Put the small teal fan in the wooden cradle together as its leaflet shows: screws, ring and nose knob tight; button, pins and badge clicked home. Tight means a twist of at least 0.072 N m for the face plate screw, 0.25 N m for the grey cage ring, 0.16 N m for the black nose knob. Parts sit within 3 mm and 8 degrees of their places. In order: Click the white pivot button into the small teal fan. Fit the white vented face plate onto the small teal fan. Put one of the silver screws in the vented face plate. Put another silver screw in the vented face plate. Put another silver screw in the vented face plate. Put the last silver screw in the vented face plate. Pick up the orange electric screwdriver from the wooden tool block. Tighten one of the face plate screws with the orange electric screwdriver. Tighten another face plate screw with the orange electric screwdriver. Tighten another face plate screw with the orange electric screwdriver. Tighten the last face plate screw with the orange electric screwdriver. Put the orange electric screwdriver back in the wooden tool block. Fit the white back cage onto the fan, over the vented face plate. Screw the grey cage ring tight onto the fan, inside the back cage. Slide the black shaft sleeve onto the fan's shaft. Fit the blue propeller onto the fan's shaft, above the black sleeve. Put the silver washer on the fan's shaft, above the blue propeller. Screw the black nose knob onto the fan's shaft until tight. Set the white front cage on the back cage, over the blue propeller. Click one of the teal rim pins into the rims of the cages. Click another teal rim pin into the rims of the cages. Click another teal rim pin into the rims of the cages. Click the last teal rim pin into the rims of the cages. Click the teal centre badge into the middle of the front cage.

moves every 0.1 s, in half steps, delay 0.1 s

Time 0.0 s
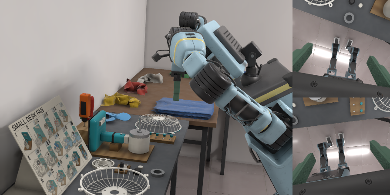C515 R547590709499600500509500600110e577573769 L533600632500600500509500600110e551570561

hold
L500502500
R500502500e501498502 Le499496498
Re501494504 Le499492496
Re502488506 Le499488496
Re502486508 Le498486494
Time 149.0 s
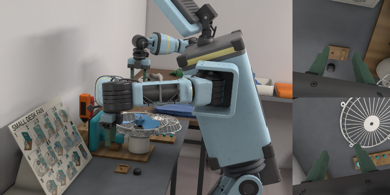C515 R495627796499600501598501480052e570581815 L472657652500600500525500597046e482587576

L500502500500496500500
hold
L500500500
B499500500
B491501500
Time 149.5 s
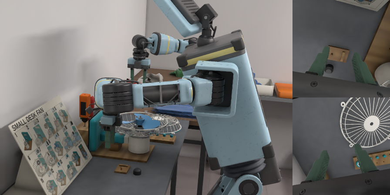C515 R495627796499600501598501480052e570581815 L472658652501600500520499598046e482588576

B476504500
B461506500
B451507501
B448507501
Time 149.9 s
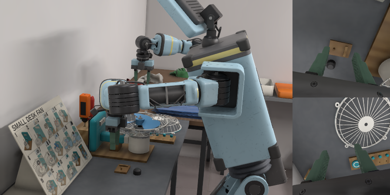C515 R503628794500600501598500480052e578581812 L479658649501600500520499598046e490588573

B453507500
B466505500
B483503500
hold
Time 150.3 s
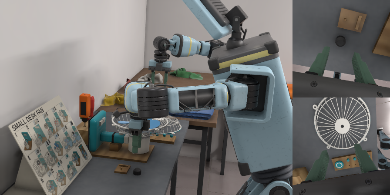C515 R524627786499600501598501481052e597581805 L500658641500600501520499598046e510588566

hold
hold
hold
hold
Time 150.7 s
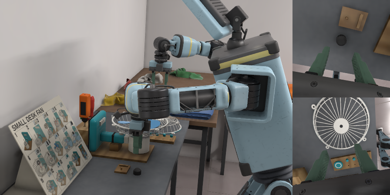C515 R523628786500600501598501481052e598581805 L499658642501600500520499598046e510588566

hold
hold
hold
hold
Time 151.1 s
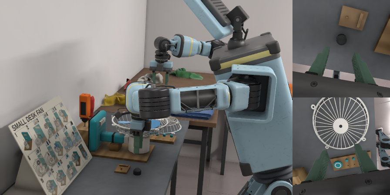C515 R523627786499600501598501481052e598581805 L500658641501600500520499598046e510588566

L500504500
L500528500
L501556502
L503576501
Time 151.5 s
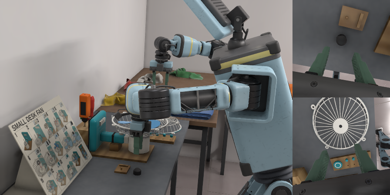C515 R523627786499600501598501481052e598581805 L500660641501600501520499598046e510589566

L502580499
L502564499
L502542499e500516506
L500532500
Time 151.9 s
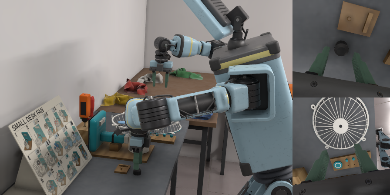C515 R523627786499600501598501481052e598581805 L500676642501600500520499598046e510598568

L498528501
L500520500
hold
hold
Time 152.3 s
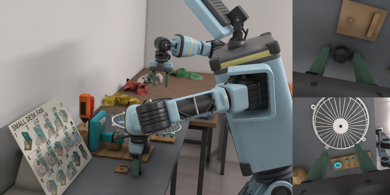C515 R523627786499600501598501481052e598581805 L500682642501600501520499598046e510601569

hold
L500498500500500500474
hold
hold
hold
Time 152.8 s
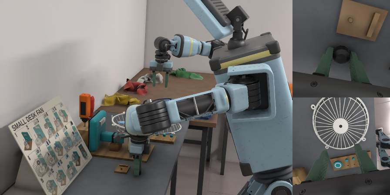C515 R523627786499600501598501481052e598581805 L500682642501600501520499598031e510601569

L500494500
L500480500
L499456504500498500500
L500430513500494500500
